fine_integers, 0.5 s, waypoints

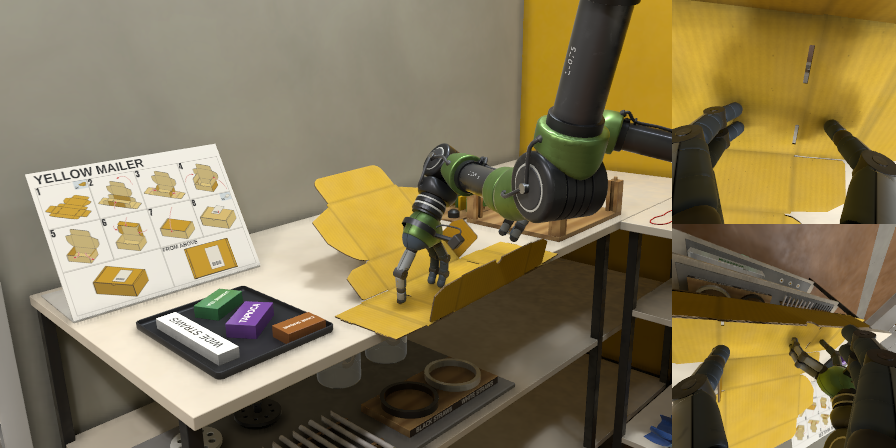R 397 -65 911, 26 45 -86, -46 84 30, 124, tips 0 -71 145, 12 70 147, -12 70 147. L 495 100 820, 9 -1 -100, -4 100 -1, 90, tips 0 54 146, 12 -53 147, -12 -52 147. Base. Camera -307 1022 1306, 72 -64 -28, -67 -74 -5
39685,-6475,91142,-5804,26592,5586,12358,0,-7080,14541,1152,6988,14676,-1151,6989,14676,49548,9963,81963,-683,30532,-197,8969,0,5409,14576,1151,-5298,14667,-1152,-5242,14671,0,0,0

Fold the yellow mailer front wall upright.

39806,-6044,90542,-15758,24404,2406,12462,0,-7066,14528,1151,6978,14684,-1151,6979,14684,49388,10030,80467,-540,30559,-327,8856,0,5123,14719,1151,-5588,14766,-1152,-5280,14668,61,-25,-4
